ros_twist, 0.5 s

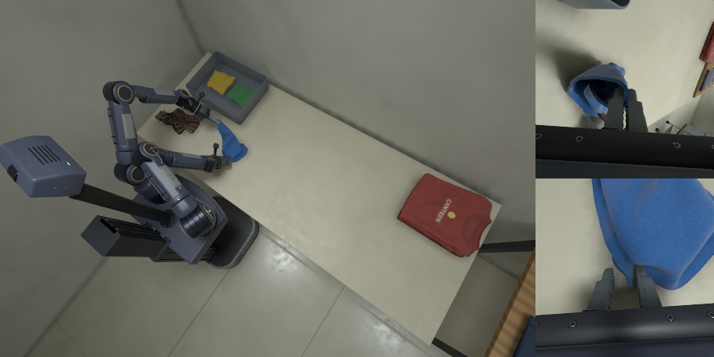R 401 49 18, 45 23 -87, 45 -89 0, 26. L 527 136 162, 13 -74 -66, 12 -65 75, 3. Base. Camera 180 -630 1341, 18 28 -94, 56 -82 -13

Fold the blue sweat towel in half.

right_twist: {linear: {x: 0.000, y: 0.000, z: 0.000}, angular: {x: 0.00, y: 0.00, z: 0.00}}
right_gripper: {position: 0.021}
left_twist: {linear: {x: 0.000, y: 0.000, z: 0.000}, angular: {x: 0.00, y: 0.00, z: 0.00}}
left_gripper: {position: 0.003}
cmd_vel: {linear: {x: 0.000, y: 0.000}, angular: {z: 0.000}}
